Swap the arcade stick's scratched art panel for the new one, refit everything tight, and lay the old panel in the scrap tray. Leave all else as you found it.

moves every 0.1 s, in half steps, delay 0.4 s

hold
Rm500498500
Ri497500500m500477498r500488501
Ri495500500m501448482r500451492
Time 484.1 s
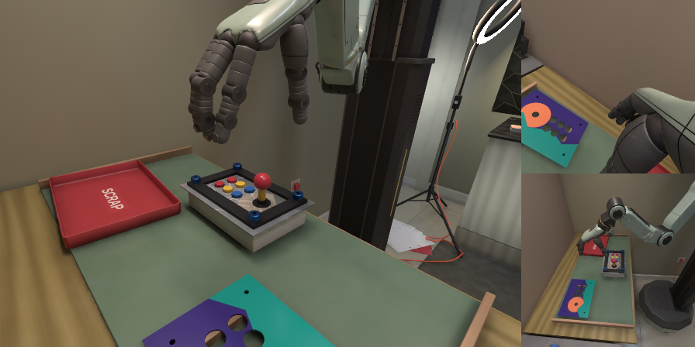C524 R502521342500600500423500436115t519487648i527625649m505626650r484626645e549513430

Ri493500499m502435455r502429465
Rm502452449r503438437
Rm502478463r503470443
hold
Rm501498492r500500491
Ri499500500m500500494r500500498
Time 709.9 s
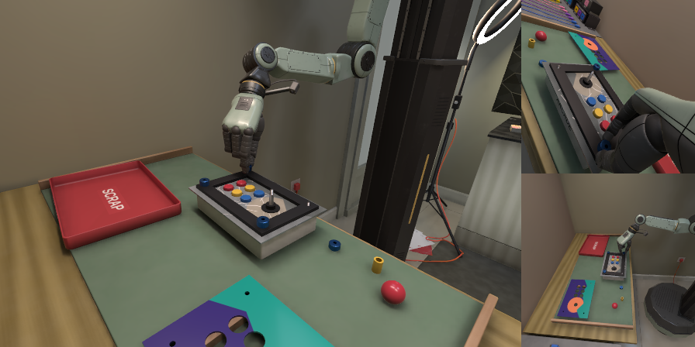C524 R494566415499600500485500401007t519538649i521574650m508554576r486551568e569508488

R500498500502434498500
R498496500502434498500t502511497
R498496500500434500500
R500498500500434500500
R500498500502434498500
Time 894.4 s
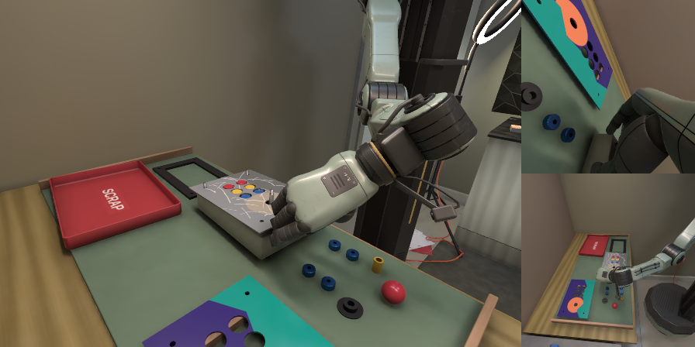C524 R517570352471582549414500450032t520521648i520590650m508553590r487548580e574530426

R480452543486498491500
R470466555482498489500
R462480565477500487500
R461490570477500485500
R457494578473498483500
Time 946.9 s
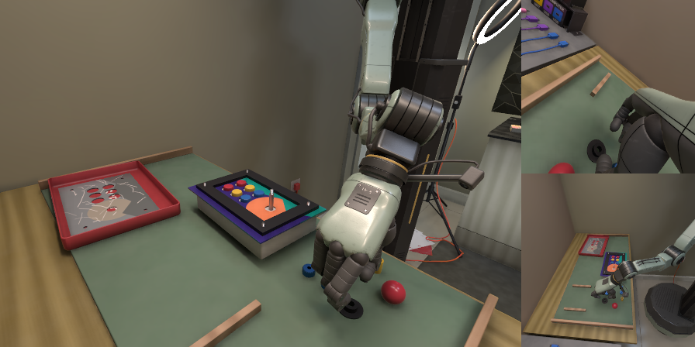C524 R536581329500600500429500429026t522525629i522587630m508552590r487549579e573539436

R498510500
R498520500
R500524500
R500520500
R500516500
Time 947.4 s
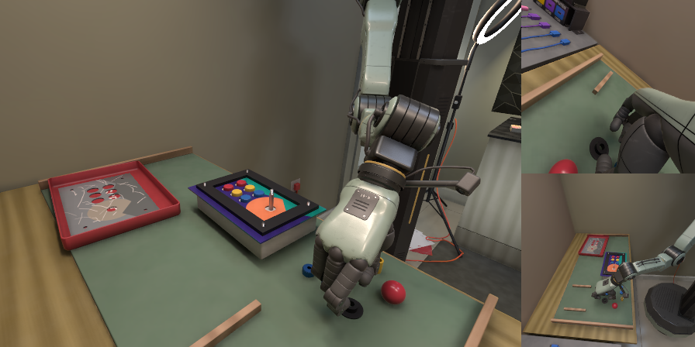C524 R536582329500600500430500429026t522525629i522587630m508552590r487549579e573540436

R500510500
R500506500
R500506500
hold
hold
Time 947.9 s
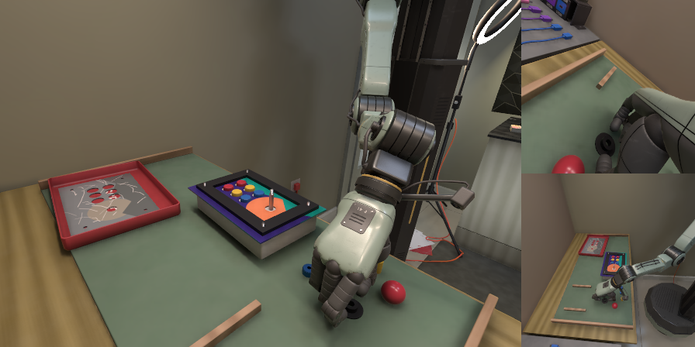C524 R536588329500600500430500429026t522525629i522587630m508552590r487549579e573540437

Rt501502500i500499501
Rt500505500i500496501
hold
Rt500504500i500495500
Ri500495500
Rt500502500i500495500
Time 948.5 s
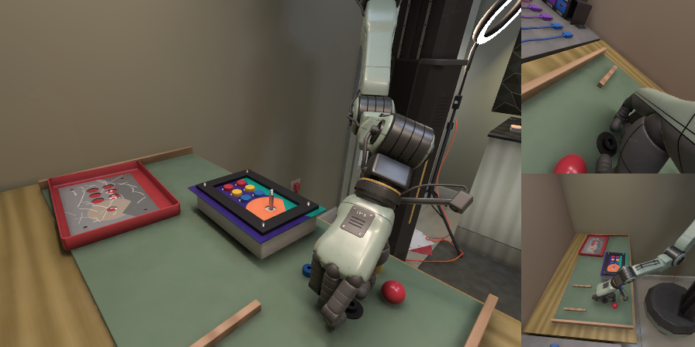C524 R536588329500600500430500429023t522527629i522586630m508552590r487549579e573540437

Rt500502500i500495500
Rt500499499i500499499
Rt501501499i501497499m500500497r500500498
Rt501504498i501495498m500500496r500500496
hold
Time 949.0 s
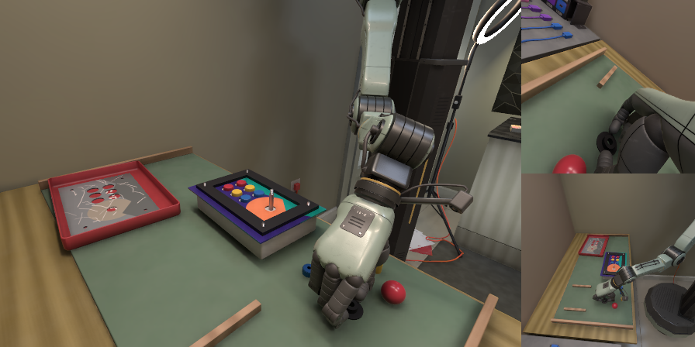C524 R535588329500600500430500429017t522531629i523581631m508552590r487549579e573540437

Rt500506498i501494498m500500496r500500497
Ri501493498m500500496r500500497
Rm500500496r500500497
Rm500500496r500500497
R500498500m500500496r500501497
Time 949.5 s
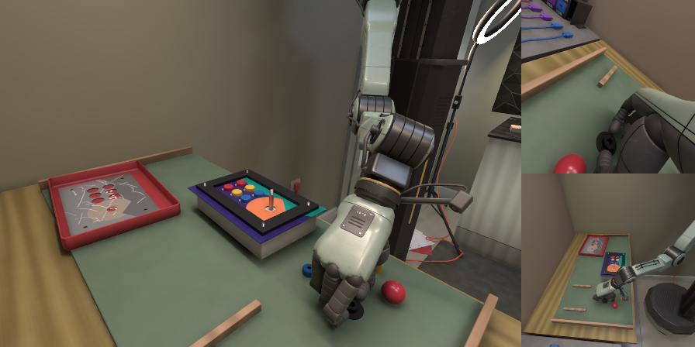C524 R536588329500600500430500429017t523531629i523581630m508553584r487549575e573540437

R500484500
R500462502m500500497r500501497
R498434502500502500500t500503498i501495498m500501497r500501497
R494418508t499502499i500497499m500501499r500501498
R487410521500504500500i500496499m500501501r500501501
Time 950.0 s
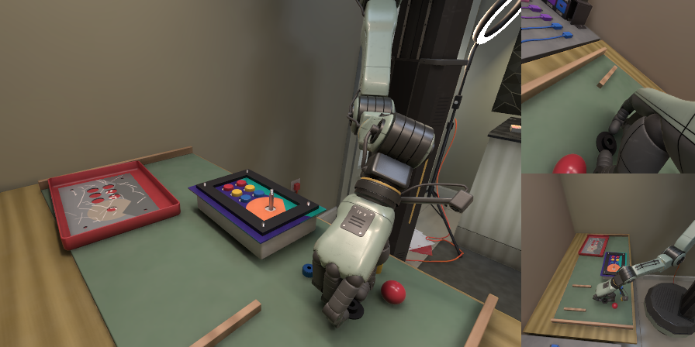C524 R536586329500600500430500429017t523531629i523581631m508553579r487550570e573540437

R477412537t500503499i501495498
R466430555502504500500m501500500r500501500
R457456572502504500500t500504498i501494497m500500499
R451480584502504500500t500505498i501493497m500500498
R445494592502504500500r500500499
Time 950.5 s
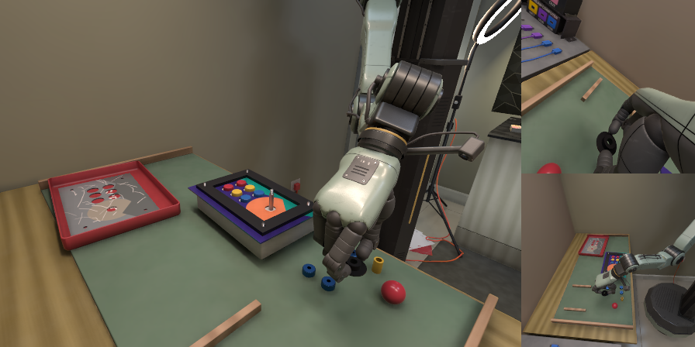C524 R532563335500600499428499431018t522531629i523581631m508554578r487551570e572539436

R442500596502504500500
R440502598502504498500
R440504598502504498500
R445506592500504500500
R462508563
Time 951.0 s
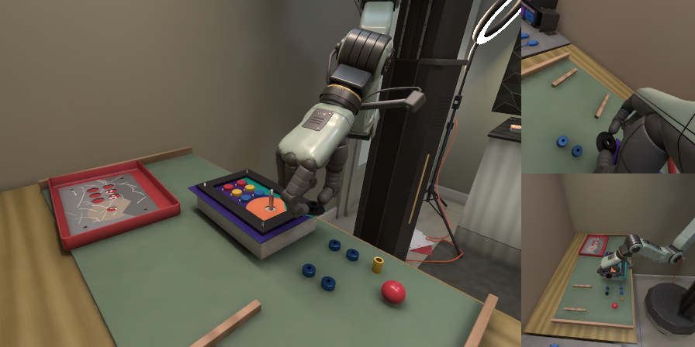C524 R519559356500600499426499433018t523531629i523581631m508554576r487552568e567546448

R481508533
R492510512t499504498i501494498
R498510502t499502499i501496499
R500508500m500500502r500499501
R500506500m500499503r500499502
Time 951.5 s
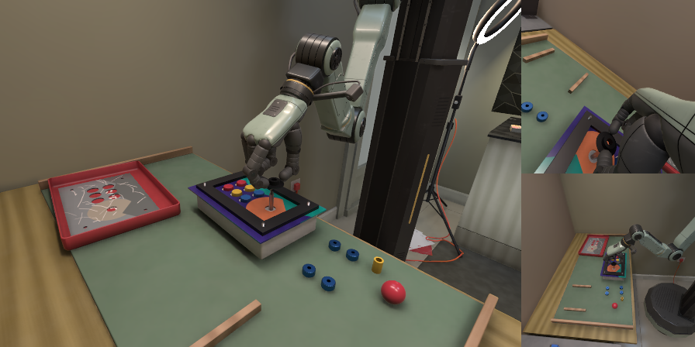C524 R507561377500600499424500435018t523531629i523581631m508554576r487552568e564552460

Rm500499503r500499503
Rm500499503
hold
hold
R500502500
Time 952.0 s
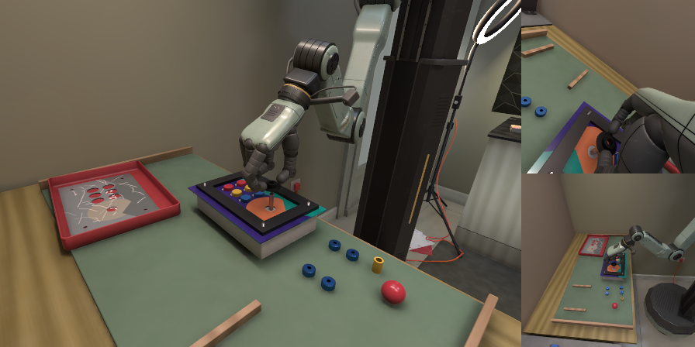C524 R507562377500600500424500435017t522531629i523581631m508553579r487551570e565552461

R500508500
R500514500
R500516500
R500520500
R500524500
R500526500
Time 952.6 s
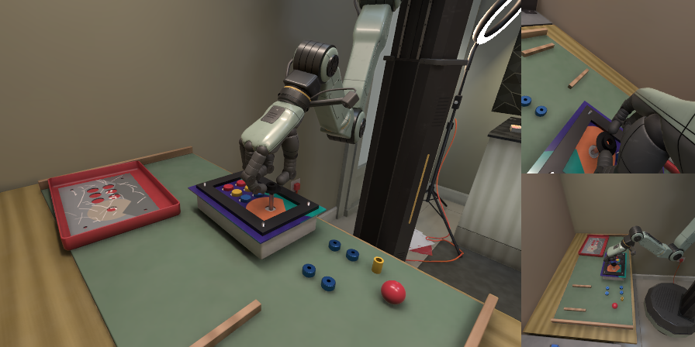C524 R507565376500600500424500435017t522531629i523581631m508553580r487550571e565553462

R500526500
R500524500
R500520502
R500514502
R500508500
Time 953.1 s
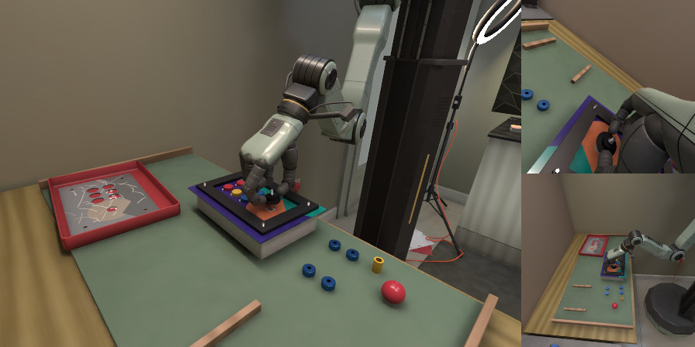C524 R507571376500600500424500435017t522531629i523581631m508553581r487550571e567554464

R500504500
Rt500502499i500496498
Rt500503499i500495498m500501499
Rm500501498r500500498
Rt500504498i501494497m500501497r500501498
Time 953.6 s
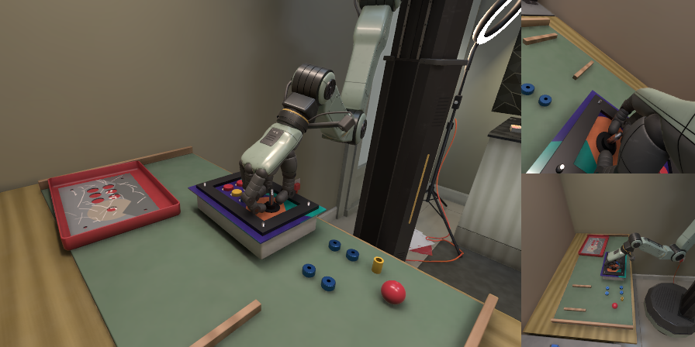C524 R507574377500600500424500435017t522531629i523581631m508553581r487550571e567555466

Rt500504499i501495498
Rt500501499i500498499m500500501r500500501
Rt500499500i500501500r500499502
hold
Rt500498500i500502500
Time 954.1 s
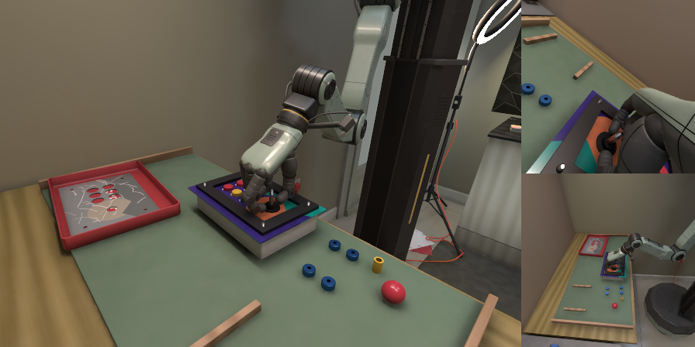C524 R507574377500600500424500435018t522531629i523581631m508554578r487551569e567555466

Rt500498500
Rt500496500i499505500
Rt500492501i499509500m500499503r500499503
Rt500491501i499510500m500499506r500499505
Rt500493500m500500507r500499506
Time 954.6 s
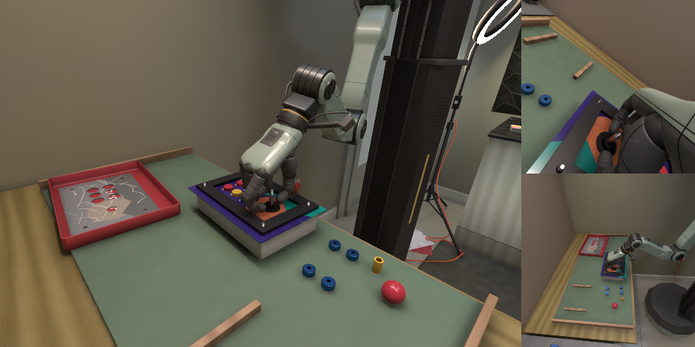C524 R507574377500600500424500435019t522530629i523581630m508554580r487550571e567555466

Rt500495500i500501500m500500506r500499505
R502504502t500498500m500500505r500499504
R502500502t500502500i500497499m500500502r500500502
R502494500t500505500i500495499m500500497r500501498
R500484500t500506499i501494498r500500496
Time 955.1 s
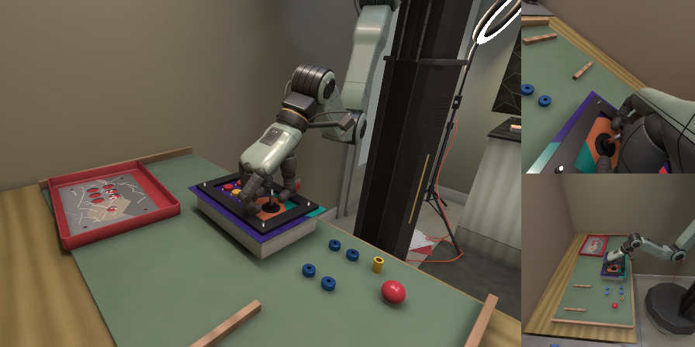C524 R507574376500600500424500435030t522522628i522590630m508553587r487549577e567554465

R500472500t501506499i501495499m500500496r500500496
R500466500t500498500i499502501m500500504r500499503
R500466500i499504502
R500468500m500500504
R500476500t500498501
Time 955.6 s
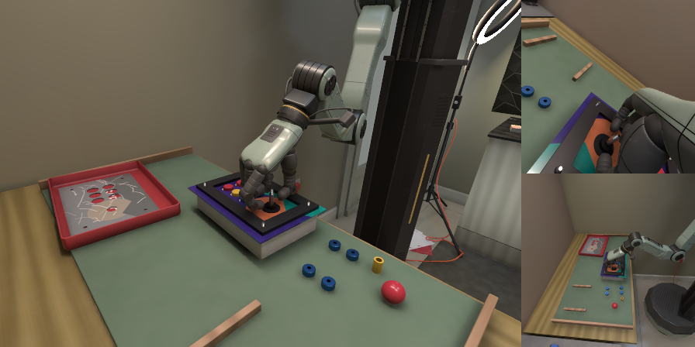C524 R507570376500600500424500435022t522528628i523584628m508553585r487549575e567554464

R500488500
R500496500
hold
hold
hold
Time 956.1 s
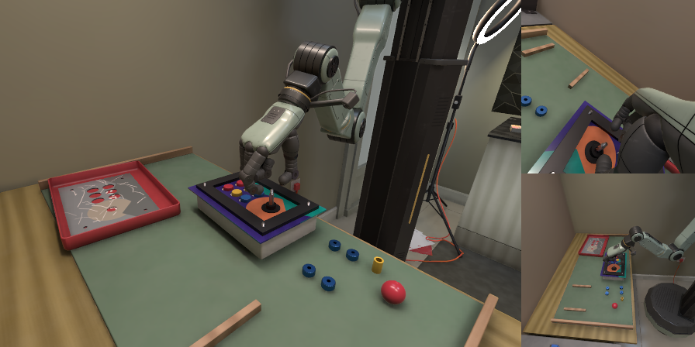C524 R507563377500600500424500435027t522524629i522588630m508553590r487548580e565553462

Rt500498503i499504506
Rt500489515i497515516
Rt500477520i498530518
Rt498469515i499533510
Rt499475505i501519502
Rt498486499
Rt499493498i501500500
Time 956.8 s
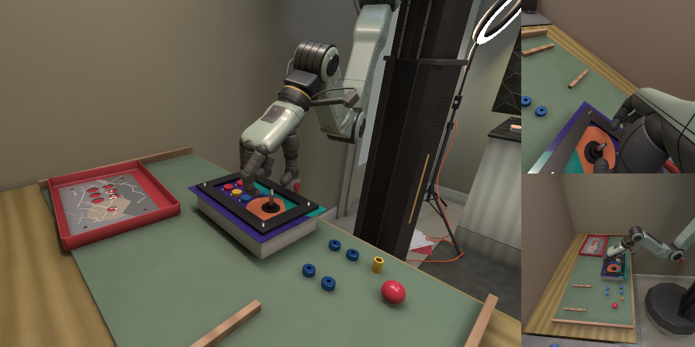C524 R507563376500600500424500435046t522514643i519605647m508553590r487548580e565552461

Rt499497499i500504499
hold
hold
hold
R502490500t500506501i500498500
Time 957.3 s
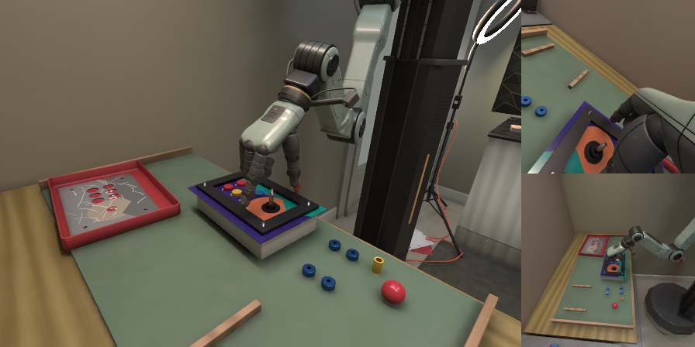C524 R507563376500600500424500435081t520487648i520622650m508553590r487548580e565552461

R504480498t500510501i500495501
R512474492t500512501i500492501
R525472485t499512500i499491501
R551472470t499511500i499489501
R572478455t500511500i500489500
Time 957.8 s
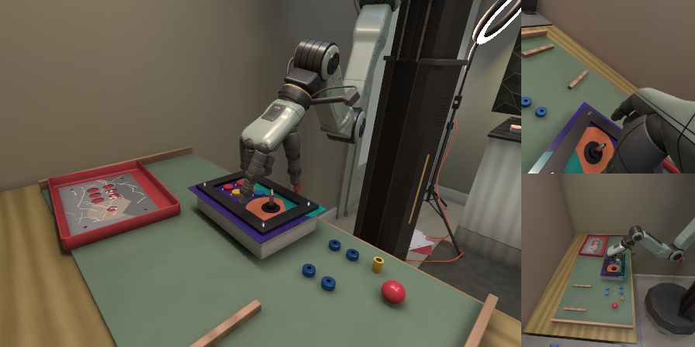C524 R508560376500600500424500435073t520495649i520621649m508553590r487548580e564552461

R586488447t500511500i500489500
R592496445t500511500i500489500
R594500444t500511500i500490500
R592502445t500510500i500489500
R584516449t500509500i500489500
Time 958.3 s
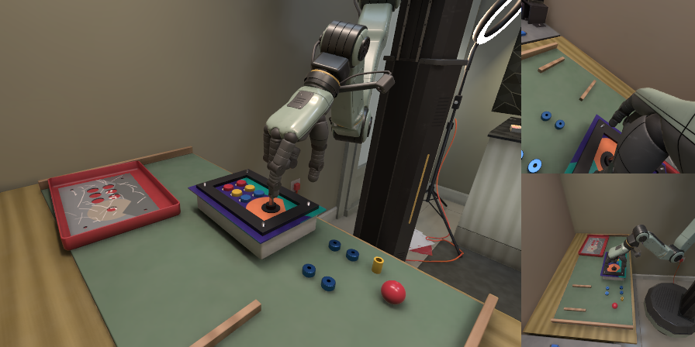C524 R523555367500600500424500435050t519510649i520606650m508553590r487548580e569550453

R572532455t500502500i500493500
R555546466t500502500m500500499r500500499
R537556479t500498500m499500500r500501500
R520558489t500503500i500496500m500500501
R508552496t500502500i500497500m500500501
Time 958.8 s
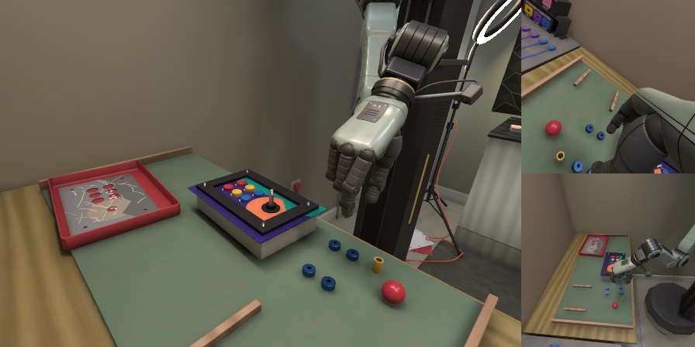C524 R547559352500600500424500435029t519524649i520590650m508553590r487548580e579548447

R502538498t501506499i501493499m500500498r500500498
R500526500t500502500i500498500m500501500r500499500
R500514500500500500500t500503500i500497500m500500499
Rt500499500i499501500m500500501
hold
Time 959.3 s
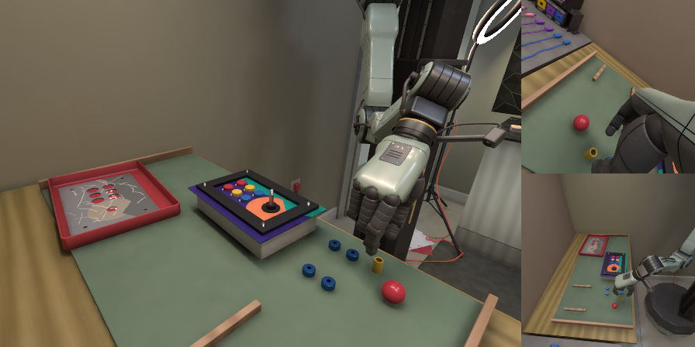C524 R553573349500600500424500435023t520527648i520585650m508552589r487549579e582550450

Rm500500501
R500500502
hold
R500500500e500496502
Re500490504
R500502500e500486506
Re500486508
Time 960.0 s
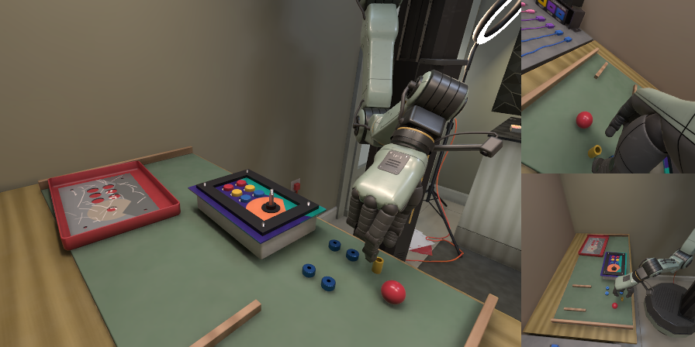C524 R553574349500600500424500435024t520526648i520586650m508552589r487548579e582550451

Re500482508
Re500478508
Re500476510
Re500474510
Re500470510
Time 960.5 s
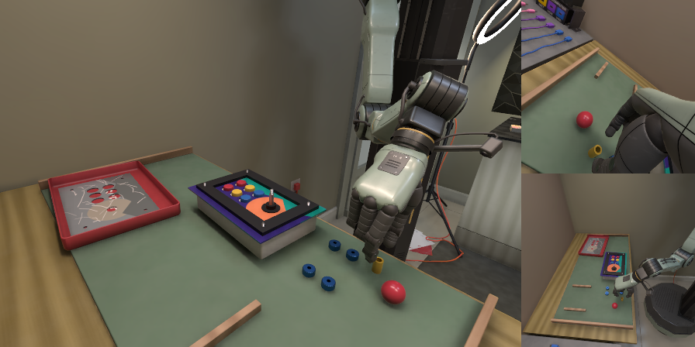C524 R553575349500600500424500435024t520526648i520586650m508552589r487548579e582546452

Re500468510
Re500466510
Re500464510
Re500464508
Re500464508
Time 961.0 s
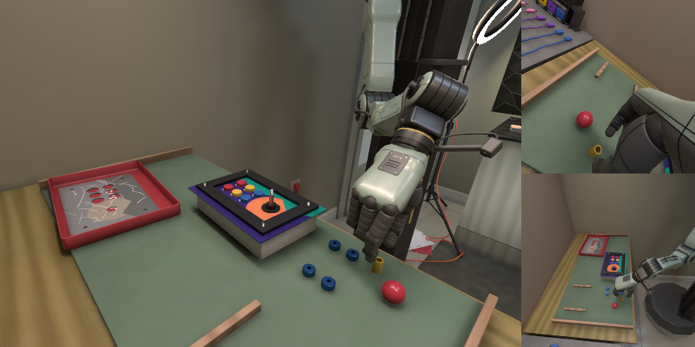C524 R553575349500600500424500435024t520526648i520586650m508552589r487548579e583538455

Re500464508
Re500464506
Re500464504
Re500462504
Re500460504
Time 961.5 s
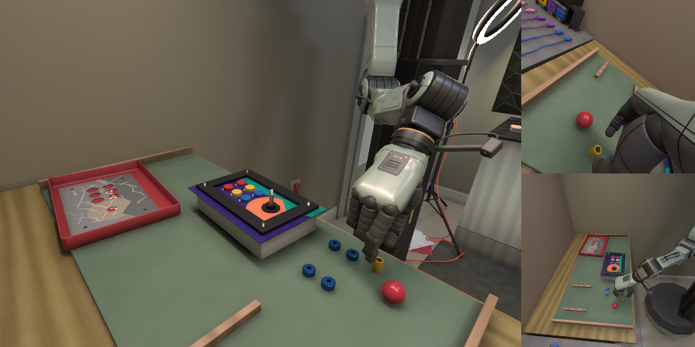C524 R553575349500600500424500435024t520526648i520586650m508552589r487548579e583528457

Re500460502
Re500460502
Re500460500
Re500460498
Re500460498
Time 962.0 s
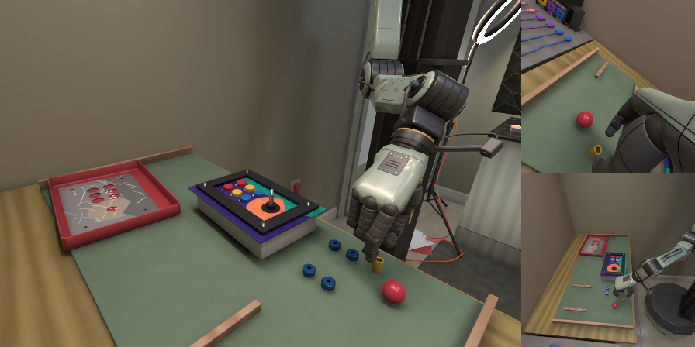C524 R553575349500600500424500435024t520526648i520586650m508552589r487548580e583517457

R500498500e500462498
Re500468498
Re500476498
Re500482498
Re500484498
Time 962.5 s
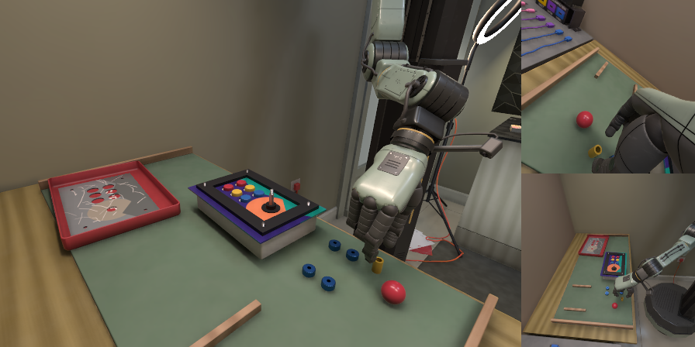C524 R553575349500600500424500435024t520526648i520586650m508552589r487548580e583506457

hold
hold
hold
hold
R500508500t500501500
